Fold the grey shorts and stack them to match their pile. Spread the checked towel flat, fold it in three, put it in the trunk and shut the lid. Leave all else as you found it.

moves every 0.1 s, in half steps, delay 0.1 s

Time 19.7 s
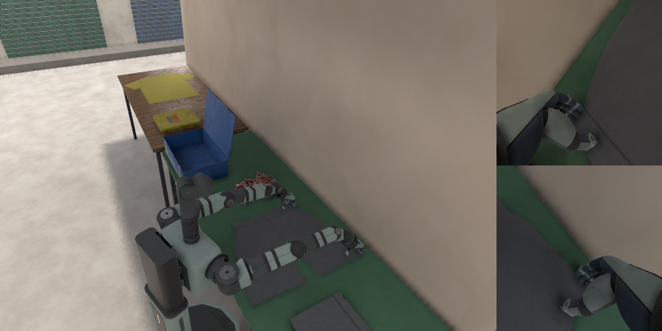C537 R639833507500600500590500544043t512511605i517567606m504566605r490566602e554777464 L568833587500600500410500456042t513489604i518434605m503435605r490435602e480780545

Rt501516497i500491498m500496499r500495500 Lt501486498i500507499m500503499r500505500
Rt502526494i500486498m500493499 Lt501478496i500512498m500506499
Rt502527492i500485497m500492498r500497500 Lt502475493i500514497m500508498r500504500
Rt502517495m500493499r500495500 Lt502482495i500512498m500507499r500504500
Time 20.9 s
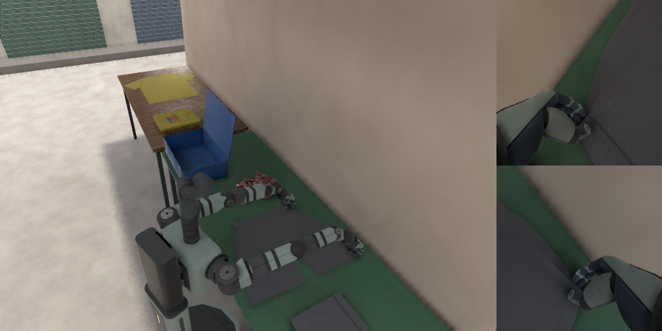C537 R639834507500600500590500544017t513526603i518555605m504556605r490556602e554777464 L568833587500600500410500456018t513475604i518445605m504444605r490444602e480780545

Rt500493501i500505501 Lt500507501i500496501
Rt500500501i500501500r500497500 Lt500502501i500500501m500500501r500501500
Rt500506499i500497500m500499500r500494500
Rt501511498i500494499m500497499 Lt500496500i500502500m500501500r500503500
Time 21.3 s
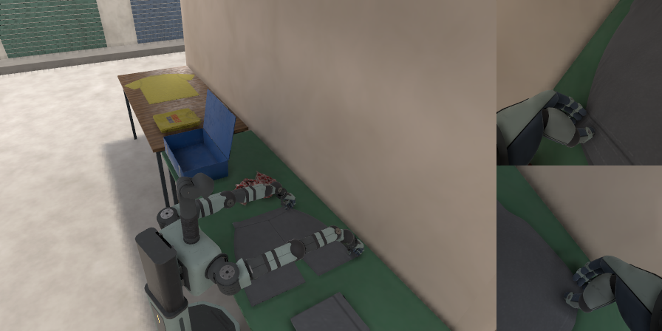C537 R639833507500600500590500544021t513524604i518557605m504557605r490555602e554777464 L568833587500600500410500456022t513478605i518444606m504443605r490443602e480780545

Rt501513496i500493498 Lt501491498i500505498m500503499r500506500
Rt501517494i500490497m500495498r500498500 Lt501486497i500507498m500504499r500506500
Rt501513495m500496499 Li500506498
Rt502515493i499490497m500495499 Lt501485495i499508498m500505499
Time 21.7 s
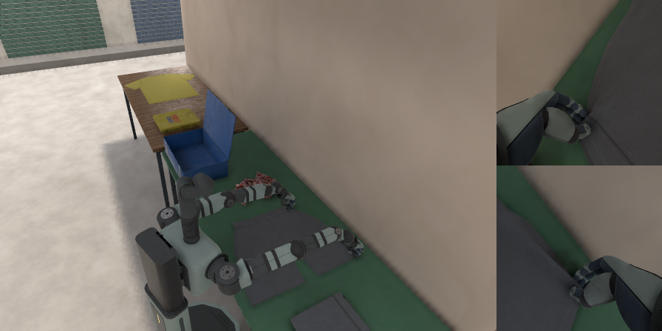C537 R640834507500600500590500544002t514537601i518551604m504552603r490552602e554777464 L568833587500600500410500456007t513467603i518449604m504447605r490449602e480780545

Rt502515493i499489497m500495499r500498500 Lt502484492i499511496m500506498r500502500
Rt502516492i499488496m500495499 Lt502481490i499513495m500507497r500503500
Rt502516492i500487496m500495499r500498500 Li500513495
Rt502517491i500486495m500495499r500498500 Lt502481491m500506498
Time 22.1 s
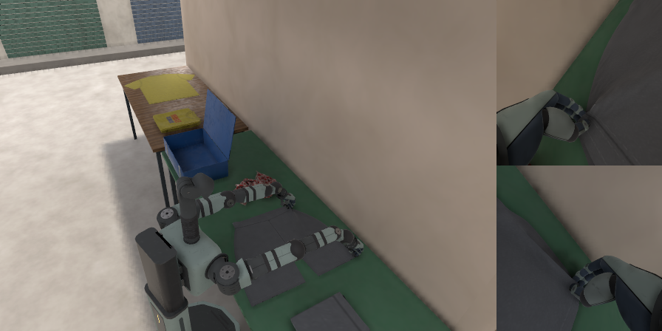C537 R639834507500600500590500544000t514538601i517550604m504550603r490550602e554777464 L568833587500600500410500456002t513464602i517450604m503449604r490451602e480780545

Rt502518491r500497500 Lt503481490i500514495m500506498
Ri499486494m500495498 Lt502480490m500507498r500502500
Rt502519490i499485494 Li499515495
Rm500495498r500499500 Li499515494
Lt502479489m501507497r500502500
Lt502478489i498515494
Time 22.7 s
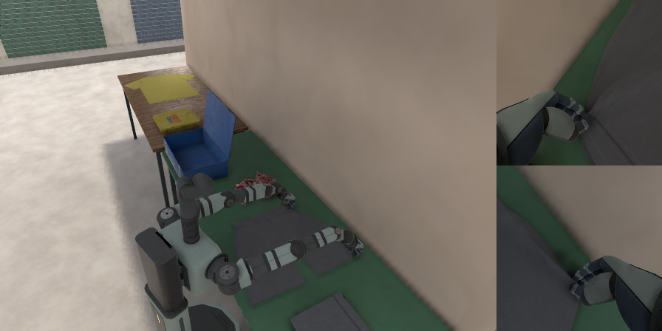C537 R639834507500600500590500544000t514538601i518550605m503548604r490546602e554777464 L568833587500600500410500456002t514465602i519451605m503451604r490453603e480780545

Rt502519490r500499500
Ri499484494m501495498
Li500516493m500507497
Lr500501500
Rt502520490m500494498
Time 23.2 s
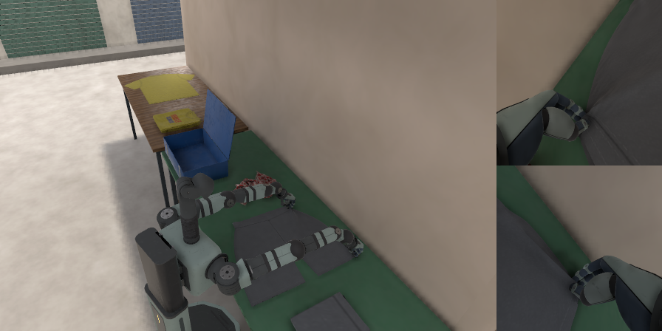C537 R639834507500600500590500544000t514538602i517550605m504548604r490545602e554777464 L568833587500600500410500456001t513464602i516450605m504451604r490455603e480780545

Rr500499500
R495496497 L494500499
R493484497t502520489i500483493 L492494498
R493466497m500493497r500499500 L492484498
R489448495t502521489i499482493 L489472499t503478488
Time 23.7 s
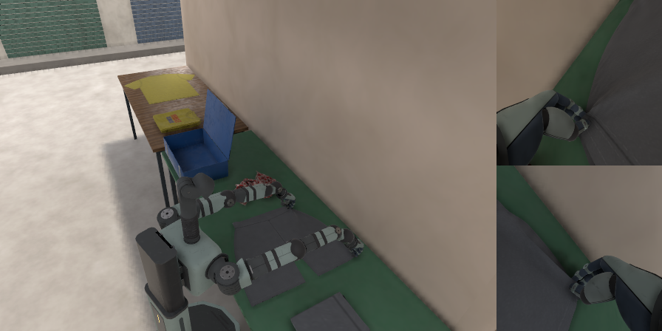C537 R639831507500600500590500544000t515539602i520550605m503547604r490545602e554774463 L568832587500600500410500456001t513464602i516450605m504451604r490455603e479778545

R483438494 L487466496
R480432490r500499500 L485460495
R478430489t501521488m501494497 L483460494
R475432488i494484493r500499500 L480462495
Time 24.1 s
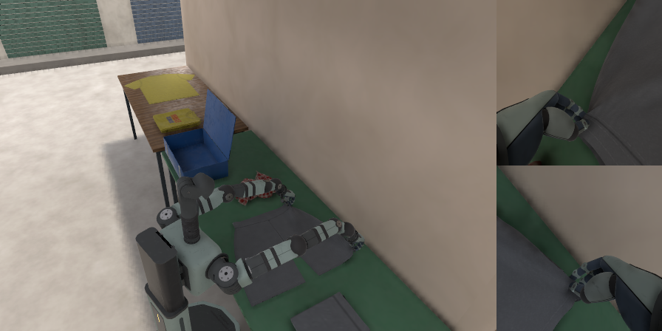C537 R637817506500600500590500544000t515539602i523548605m503546604r490544602e553763459 L567825586500600500410500456001t513464602i516450605m504451604r490455603e477768546

R469434485 L479462492i501517493
R466436483 L478462489
R464438482 L476464490
R461440483i496482492 L474466490t502477488m500507497r500501499
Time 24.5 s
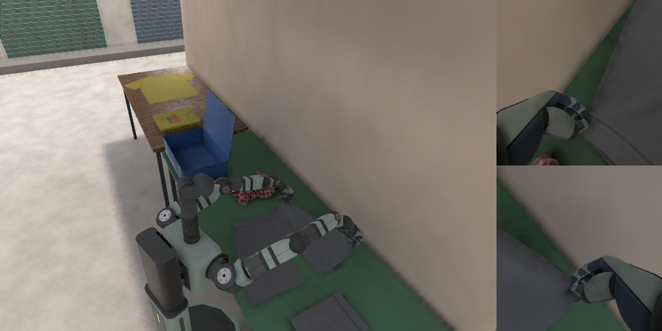C537 R631806503500600500590500544000t514540602i520549606m503546604r490543602e551754453 L563818584500600500410500456001t515465603i521452605m504451604r490455603e474760546

R460446481 L474468490
R460452481e491472469 L476470490i495514494
R464460482i493484493r500499500 L480476490
R470468488 L483482494i496515494
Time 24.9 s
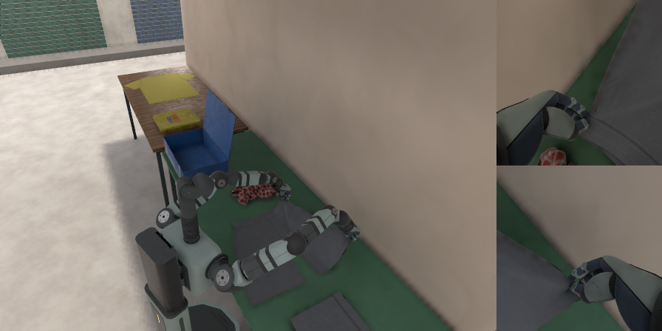C537 R623794499500600500590500544000t514540602i522548605m503546604r490543602e548743443 L559811582500600500410500456000t514464602i518451605m503452604r490456602e469749546

R479478492t502521488 L487490496i499517493
Ri500481492
Lt503478488m501507497r500501500
hold
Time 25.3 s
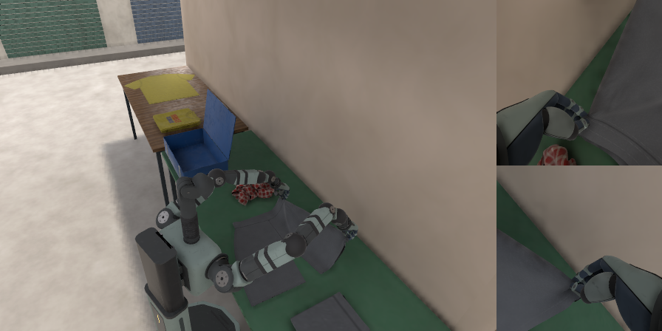C537 R621792498500600500590500544000t514540602i517550606m503546604r490542602e547741441 L557810581500600500410500456000t514463602i517451605m503452604r490456602e468747546

L496498500
hold
hold
R494494499
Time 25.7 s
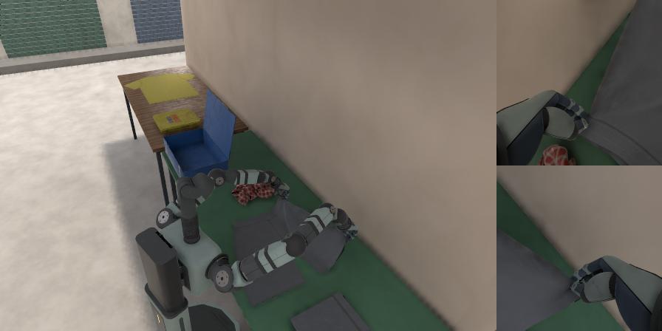C537 R621792498500600500590500544000t515540602i519550606m503546604r490542602e547742441 L557810581500600500410500456000t514463602i517451605m503452604r490457602e468747546

R494494499
R494496499
hold
hold
hold
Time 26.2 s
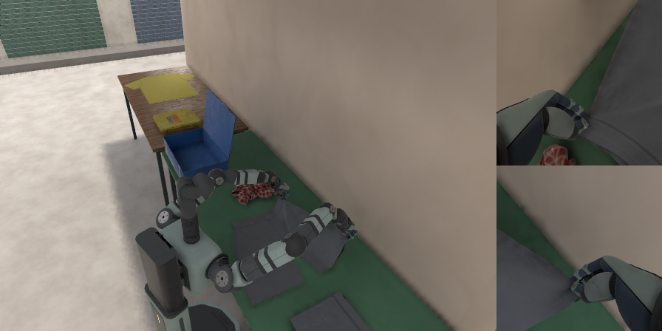C537 R620791498500600500590500544000t515540602i519550606m503546604r490542602e547741441 L557810581500600500410500456000t514463602i517451605m503452604r490457602e468747546

hold
R487488494 L493494496
R478476489 L486488493
R468464484 L478480491
R459460480 L474476490
R452456479 L470474488
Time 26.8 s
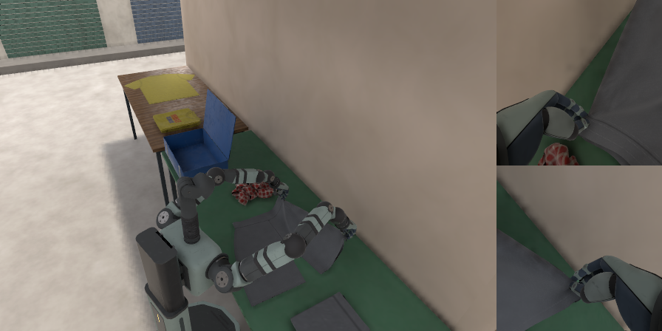C537 R616786495500600500590500544000t515540602i519550606m503546604r490542602e544737435 L555807580500600500410500456000t514463602i517451605m503452604r490457602e464742546

R447456476 L469476487
R444460473 L467478486
R442466472 L466480483
R442470472 L464484482
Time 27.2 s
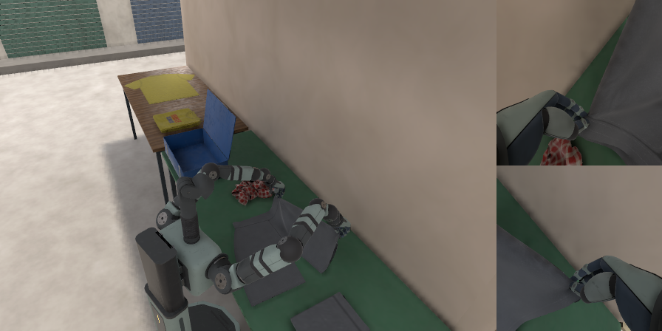C537 R605778490500600500590500544000t515540602i519550606m503546604r490542602e539732426 L549803577500600500410500456000t514463602i517451605m503452604r490457602e458735545

R439474470 L463486484
R436476471 L463486484
R434478470 L461486483
R435480469 L461490483
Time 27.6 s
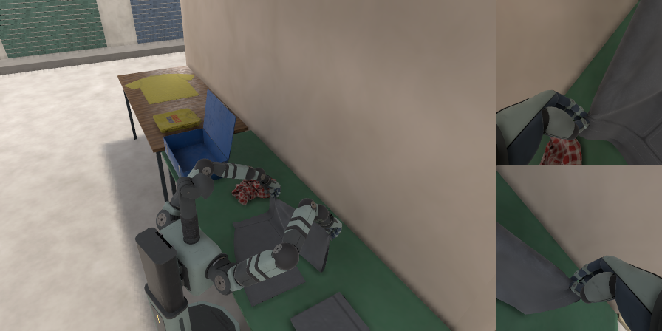C537 R593773484500600500590500544000t515540602i519550606m503546604r490542602e534730416 L542800573500600500410500456000t514463602i517451605m503452604r490457602e452729544

R433484468e486502460 L461492483
R433490469e492510461 L462494482
R434496470e504520464 L462496482e471486506
R447500476e508520475 L461500483e471488506
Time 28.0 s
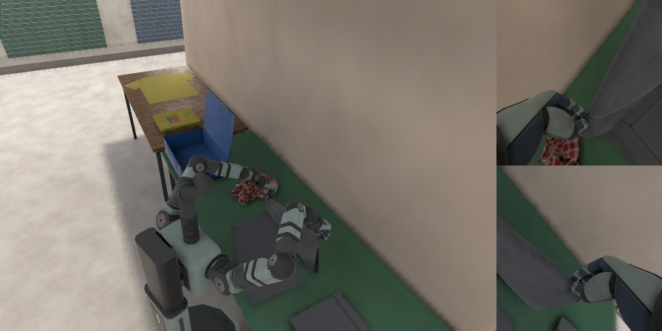C537 R581771478500600500590500544000t515540602i519550606m503546604r490542602e532731409 L535799570500600500410500456000t514463602i517451605m503452604r490457602e447726544

R472500489e507512490 L465500485
L478502489
hold
L497500501
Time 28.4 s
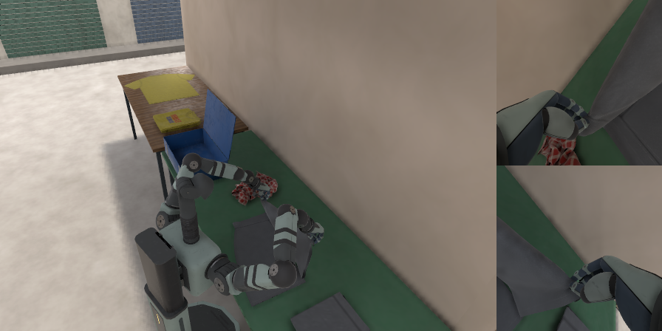C537 R574771475500600500590500544000t515540602i519550606m503546604r490542602e533734405 L528799567500600501410500456000t514463602i517451605m503452604r490457602e441723544

L497498501
R496498500
hold
L496498500
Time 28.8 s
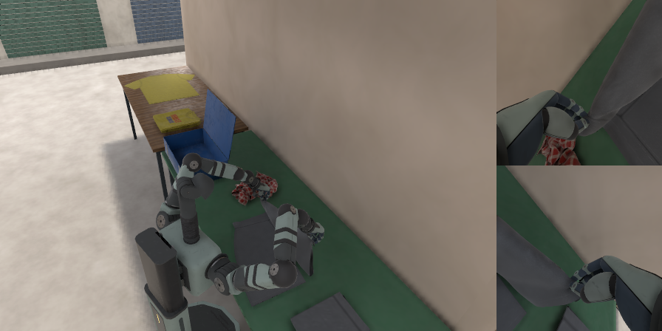C537 R574771475500600500590500544000t515540602i519550606m503546604r490542602e533734405 L529799567500600500410500456000t514463602i517451605m503452604r490457602e441723544

L494496499
hold
L496498500
hold
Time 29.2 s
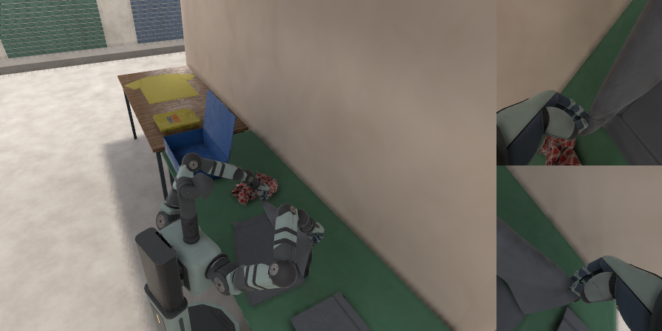C537 R574771475500600500590500544000t515540602i519550606m503546604r490542602e533734405 L528799567500600500410500456000t514463602i517451605m503452604r490457602e441723544

hold
hold
R497498501 L496498503
R500498504 L497498505498498499500 B499500498
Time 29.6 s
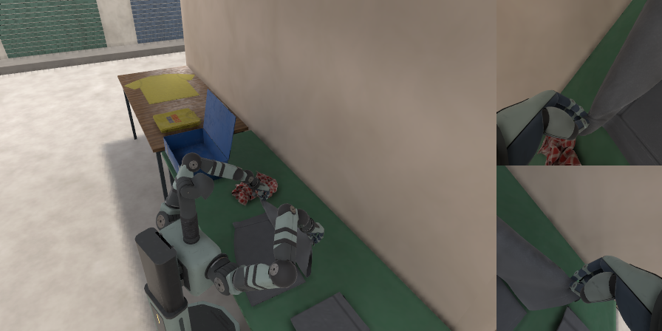C537 R574771475500600500590500544000t515540602i519550606m503546604r490542602e533734405 L528799567500600500410500456000t514463602i517451605m503452604r490457602e441723544

R502498510 L496498507 B497501497
R504498515500498500500 L497498510500498500500 B495501495
R505496518 L496498513 B494502493
R508496521500496500500 L496498518500496500500 B493502491
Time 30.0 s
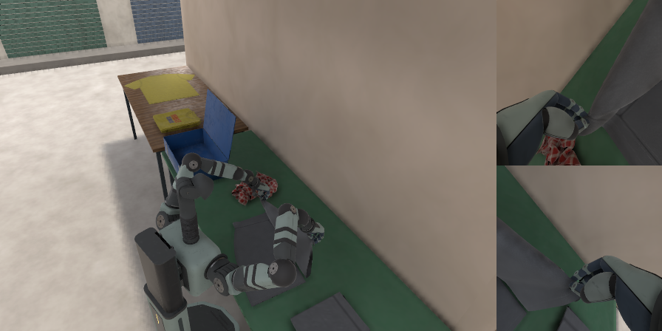C537 R574771476500600500590500544000t515540602i519550606m503546604r490542602e531732405 L528799567500600500410500456000t514463602i517451605m503452604r490457602e440723544

R511498527500496500500 L499500522500494500500 B491503490
R512498532501496498500 L499500526 B490503489
R513498534501494498500 L497498527501496498500 B489503487
R514496539500494500500 L496496529501494498500 B488503486
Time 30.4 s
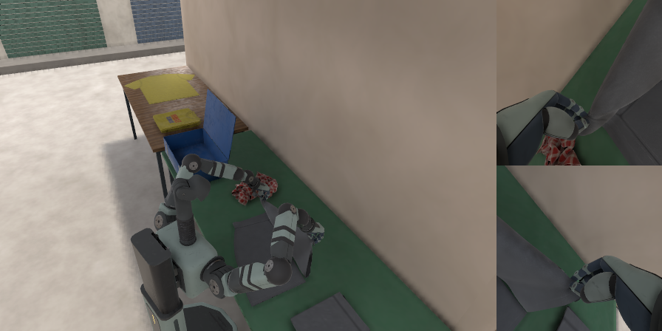C537 R574771476500600500590500544000t515540602i519550606m503546604r490542602e526731406 L528799568500600500410500456000t514463602i517451605m503452604r490457602e440724544

R517498542500494500500 L497498532500492500500 B487504485
R518498544500494500500 L499500534500492500500 B486504484
R520498547501494498500 L498498538500494500500 B485504483
R522498549501492498500 L498498538500494500500 B485504483
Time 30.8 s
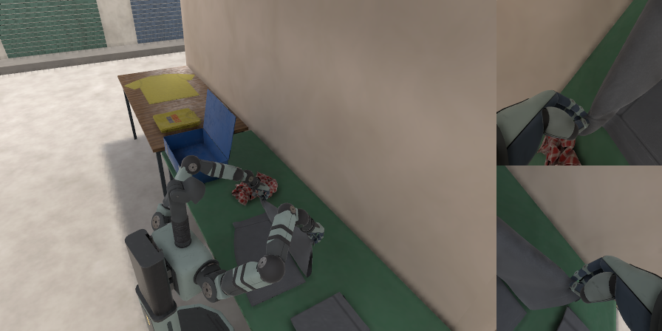C537 R574771476500600500590500544000t515540602i519550606m503546604r490542602e520729408 L528799567500600500410500455000t514463602i517451605m503452604r490457602e440726542

R520498548500492500500 L497498537500492500500 B484505482
R522498552500492500500 L497500539500492500500 B484505481
R522498554500492500500 L497500539500492500500 B484505481
R521498551501494498500 L498498539503492499500 B484505481
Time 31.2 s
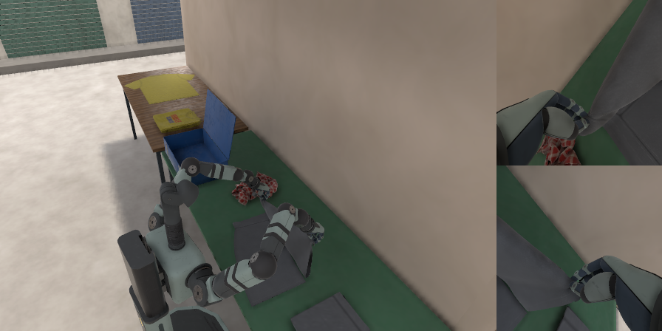C537 R574771476500600500590500544000t515540602i519550606m503546604r490542602e513729411 L528799567500600499410500456000t514463602i517451605m503452604r490457602e439728541

R522500551501494498500 L500498540502492501500 B484505481
R523498551500492500500 L499498539500494500500 B484504481
R521498550500492500500 L497498539500494500500 B484504482
R521498547500494500500 L498500537500492500500 B484504483
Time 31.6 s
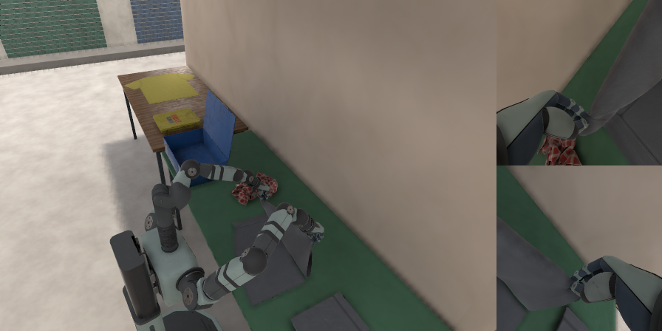C537 R574771476500600500590500544000t515540602i519550606m503546604r490542602e508729415 L528799567500600500410500456000t514463602i517451605m503452604r490457602e439730540

R518498544502494499500 L498498532500492500500 B486505483
R516498543502494499500 L496498532500494500500 B487504484
R517498541500494500500 L499498533500494498500 B487504485
R516498538500494500500 L500500531500494498500 B488503487
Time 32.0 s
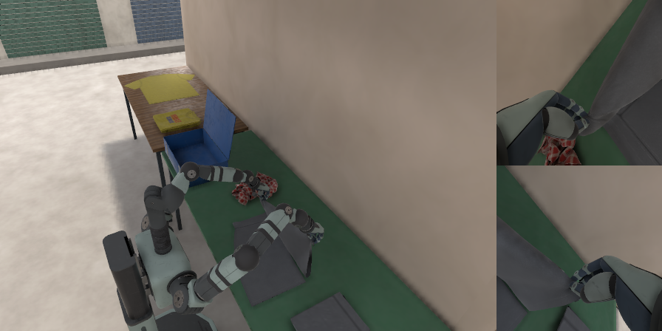C537 R574771476500600500590500544000t515540602i519550606m503546604r490542602e500732422 L528799567500600500410500456000t514463602i517451605m503452604r490457602e438732539

R514498531500494498500 L497498524500496500500 B489503488
R513498529 L498498522500496500500 B490503489
R510500524500498500500 L499498518500496500500 B492503490
R506498521500496500500 L497498516502496500500 B493502492
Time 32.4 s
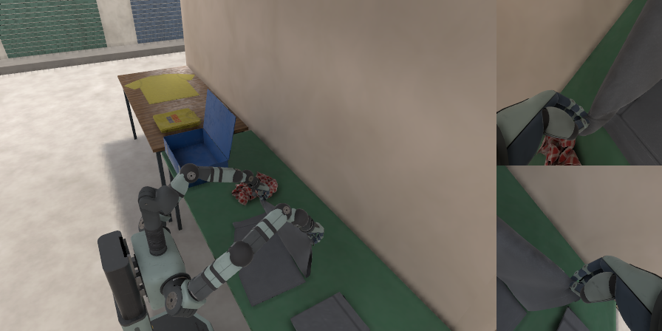C537 R574771476500600500590500544000t515540602i519550606m503546604r490542602e497735426 L528799567500600500410500456000t514463602i517451605m503452604r490457602e438734538

R506498515 L498498514 B495501493
R505498509 L499498508500498500500 B496501495
R501498504
L498500502 B499500499
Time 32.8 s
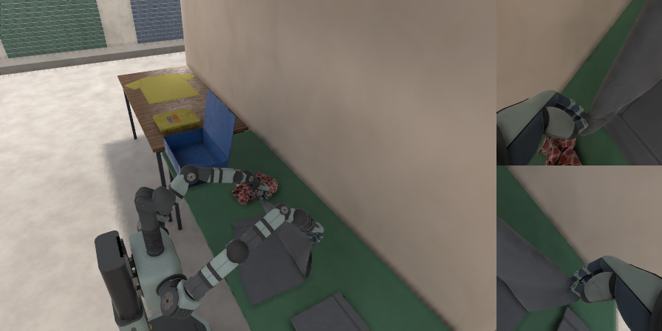C537 R574771475500600500590500544000t515540602i519550606m503546604r490542602e494739431 L528799567500600500410500456000t514463602i517451605m503452604r490457602e438735537

hold
hold
hold
hold
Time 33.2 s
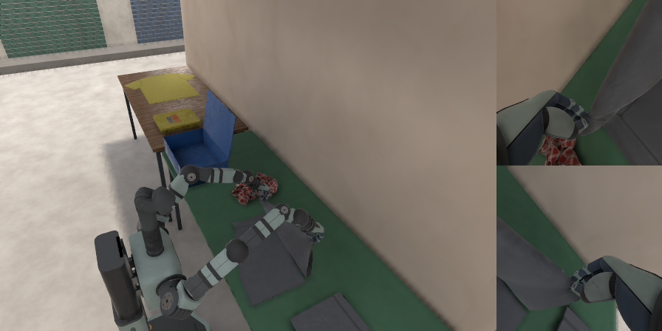C537 R574771475500600500590500544000t515540602i519550606m503546604r490542602e494739431 L528799567500600500410500456000t514463602i517451605m503452604r490457602e438735537

hold
hold
R496500497
Re505496497 L498500498e508500503
R496502497e507486491 Le509492505
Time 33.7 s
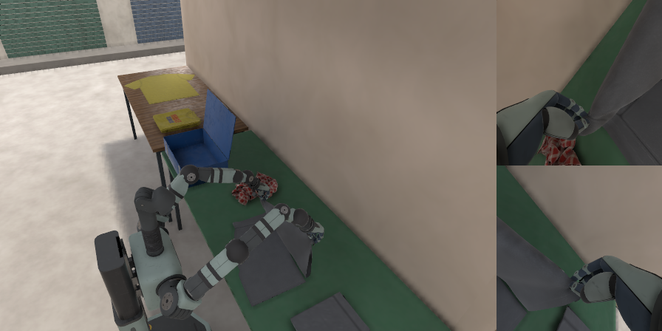C537 R574771475500600500590500544000t515540602i519550606m503546604r490542602e494738430 L528799567500600500410500456000t514463602i517451605m503452604r490457602e438734537

Re510480485 Le509488505
Re511478483 L496500499e509486505
Re513474484 Le511482508
Re515472484 Le513480508
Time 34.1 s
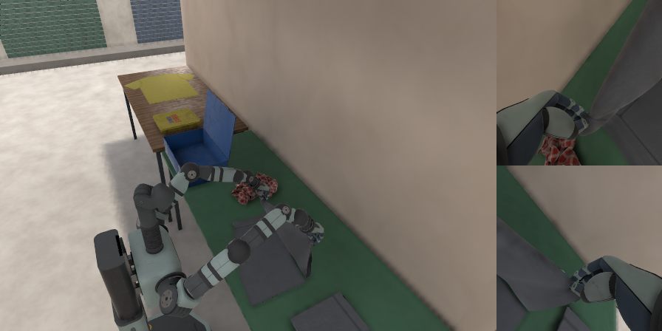C537 R574771475500600500590500544000t515540602i519550606m503546604r490542602e495734427 L528799567500600500410500456000t514463602i517451605m503452604r490457602e438731538

Re515472482 Le513480508
Re515472484 Le513480508
Re514472486 Le515480508
Re514474488 Le515480508
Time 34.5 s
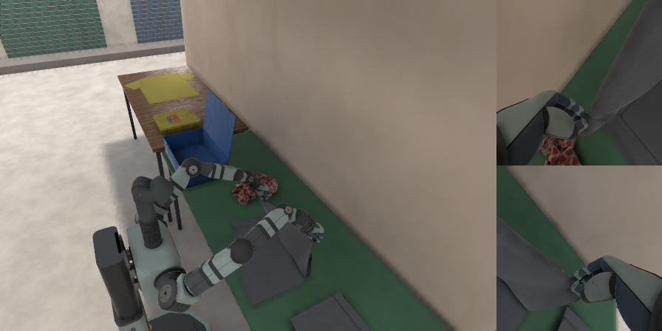C537 R574771475500600500590500544000t515540602i519550606m503546604r490542602e498727422 L528799567500600500410500456000t514463602i517451605m503452604r490457602e440726540

Re513476492 Le515482508
Re513478494 L496498499e513484506
R496498497e511482496 Le513486506
Re510486498 Le512490504
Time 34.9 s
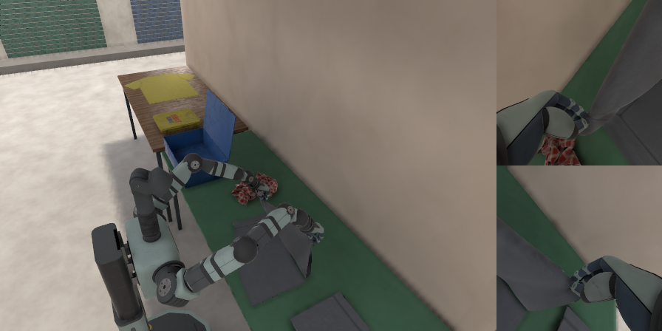C537 R574771475500600500590500544000t515540602i519550606m503546604r490542602e501719418 L528799567500600500410500456000t514463602i517451605m503452604r490457602e442720542

Re508488501 L498496500e510494503
Le510498502
hold
hold
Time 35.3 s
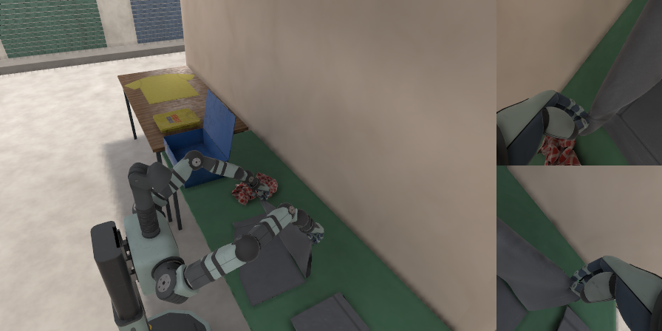C537 R574772475500600500590500544000t515540602i519550606m503546604r490542602e502717417 L528799567500600500410500456000t514463602i517451605m503452604r490457602e443718542

hold
hold
E502500
E516500
E540500
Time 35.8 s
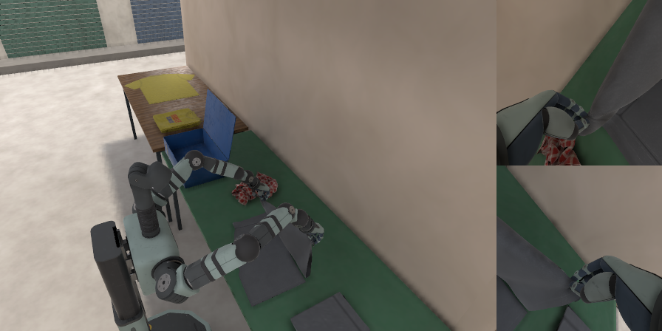C537 R574771475500600500590500544000t515540602i519550606m503546604r490542602e502717417 L528799567500600500410500456000t514463602i517451605m503452604r490457602e443718542

E563500
E567500
E550500
hold
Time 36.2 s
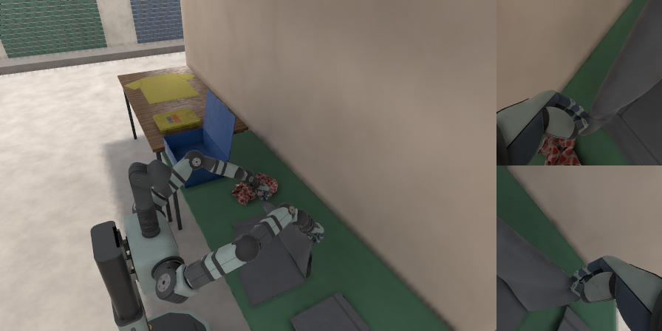C537 R574771475500600500590500544000t515540602i519550606m503546604r490542602e502717417 L528799567500600500410500456000t514463602i517451605m503452604r490457602e443718542

hold
hold
hold
hold
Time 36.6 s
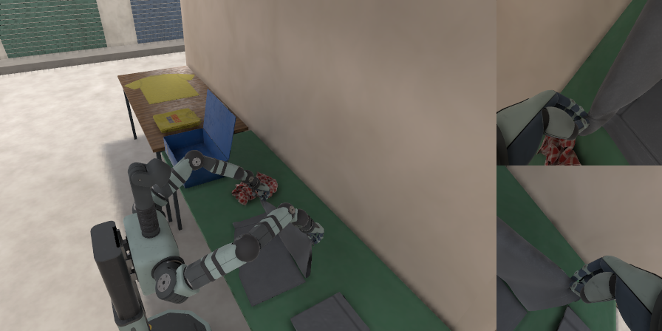C537 R574771475500600500590500544000t515540602i519550606m503546604r490542602e502717417 L528799567500600500410500456000t514463602i517451605m503452604r490457602e443718542

hold
R486498493 L491498496
R471500486501500498500 L486498493501500498500
R460502478502500496500 L480498490502500496500
R451506472502500496500 L475500488502500496500
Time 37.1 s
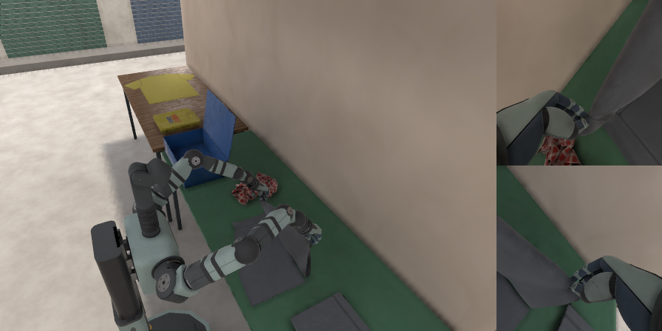C537 R570772473501600501590499544000t515540602i519550606m503546604r490542602e501715411 L526799566501600500410501456000t514463602i517451605m503452604r490457602e442716543

R443512470502500496500 L473504487502500496500
R440514468502500496500 L471506486502500496500
R439516470502498496500 L471508486503500495500
R441520471502498496500 L471508486503500495500
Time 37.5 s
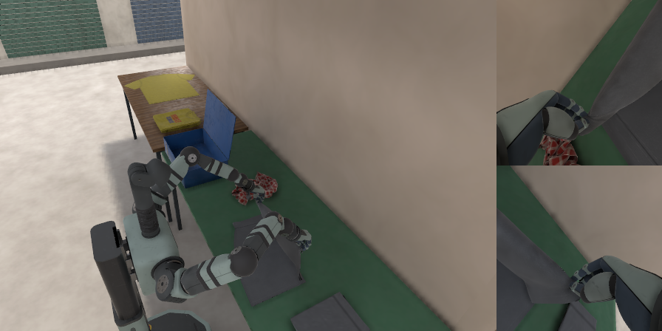C537 R558775467504600502590495544000t515540602i519550606m503546604r490542602e499712398 L521800563504600502410505456000t514463602i517451605m503452604r490457602e438713544

R442522469502500496500 L469510485502500496500
R443524470502500496500e497508456 L469510485502500496500
R445526471503500495500e500512460 L468514484502500496500
R445532471503500495500e499512466 L468518484503500495500
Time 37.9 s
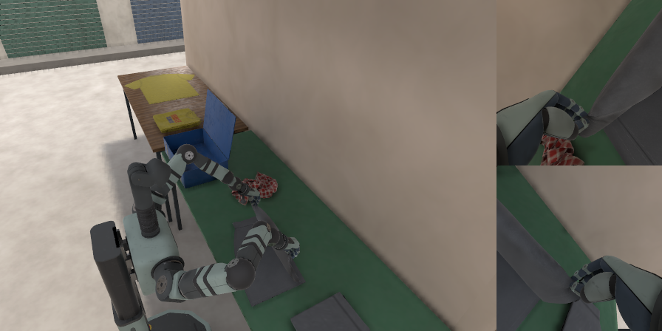C537 R548780462507600504589492544000t515540602i519550606m503546604r490542602e497713390 L516803561507600503410508456000t514463602i517451605m503452604r490457602e436711544

R446536474501500494500e498514472 L468520484503500495500
R448538475500500496500 L468522484503500495500
R450542475502500496500 L471524486503500495500
R453544477503500495500 L473526487503500495500
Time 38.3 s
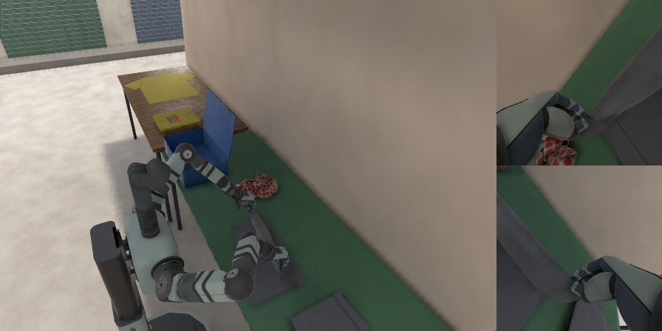C537 R536789456511599505589488544000t515540602i519550606m503546604r490542602e497716382 L509808557511599505411513457000t514463602i517451605m503452604r490457602e434711546

R457548479 L477526489502500496500
R460548481502500496500 L478526489502500496500
R464550482502500496500 L479526492502500496500
R465554481502500496500 L481528493502500496500
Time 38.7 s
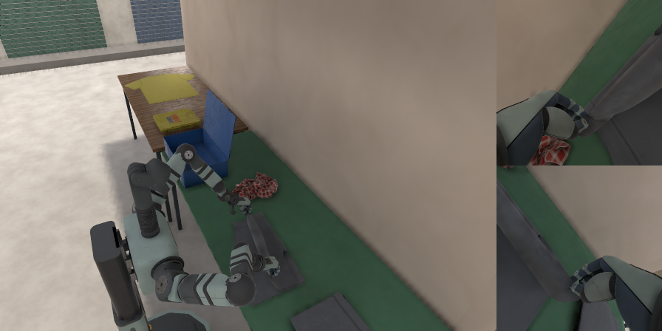C537 R529798452514599507589484543000t515540602i519550606m503546604r490542602e498719381 L505813555514599507411515457000t514463602i517451605m503452604r490457602e434713547

R467556482502500496500 L484528492503500495500
R469558485503498495500 L484530492
R473556487 L487528494502500496500
R477552489502500496500 L489524495502500496500
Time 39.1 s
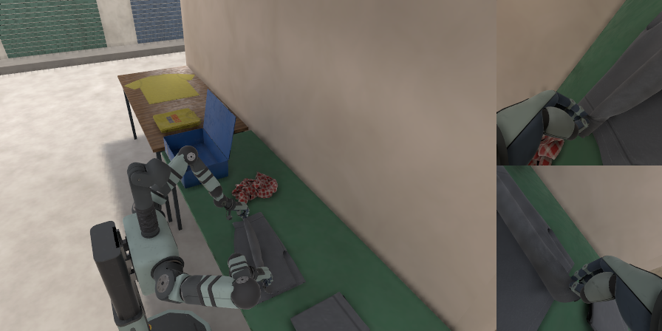C537 R522812448517598508588481543000t515540602i519550606m503546604r490542602e503727382 L502820554517598508412519457000t514463602i517451605m503452604r490457602e437717549

R482542491e520542505 L491520496
R487532494501500498500e514536498 L494516499501500498500
R493516496
R496504498
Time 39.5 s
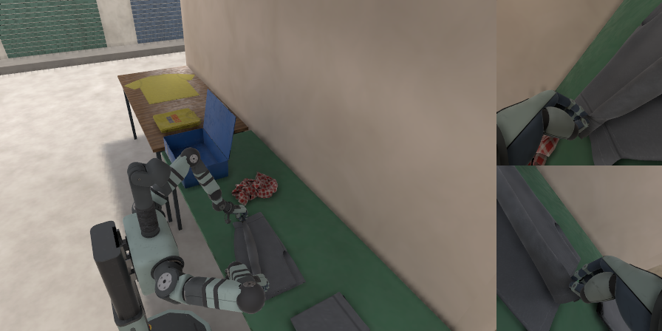C537 R520819447519598509588479543000t515540602i519550606m503546604r490542602e506733383 L501824553518598509412520457000t514463602i517451605m503452604r490457602e438720550

hold
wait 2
L498500499
R500500500
hold
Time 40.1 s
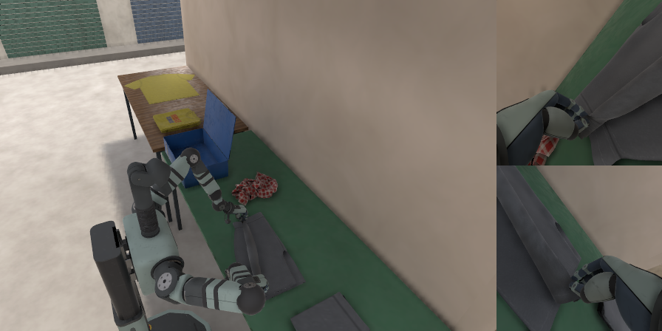C537 R520819447519598509588479543000t515540602i519550606m503546604r490542602e506733382 L501824553518598509412520457000t514463602i517451605m503452604r490457602e438720550

L500498500
hold
hold
hold
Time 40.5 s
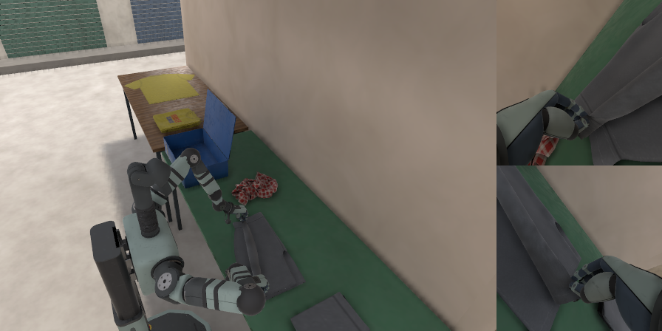C537 R520820447519598509588479543000t515540602i519550606m503546604r490542602e506734382 L502824553518598509412520457000t514463602i517451605m503452604r490457602e438720550

R505490503 L501494503
R516482508499500502500 L506490505
R527474513 L512484508499500502500
R533468518498500504500 L516480508498500504500
R539462521498500504500 L520476510498500504500
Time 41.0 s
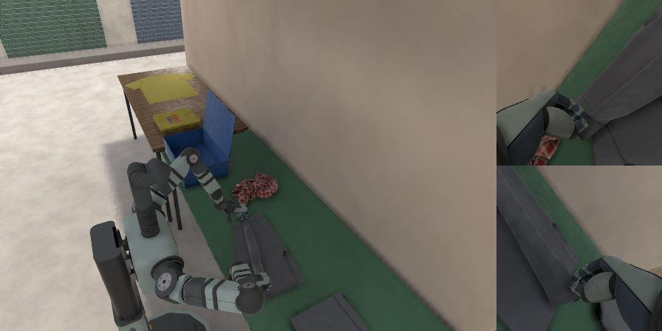C537 R524816449517598509588481543000t515540602i519550606m503546604r490542602e504730382 L504822554517598508412519457000t514463602i517451605m503452604r490457602e438718549

R545460522498500504500 L522476511498500504500
R547458523498500504500 L522476513498500504500
R546458525498500504500 L522476513498500504500
R546460525496500503500 L521476512498500504500
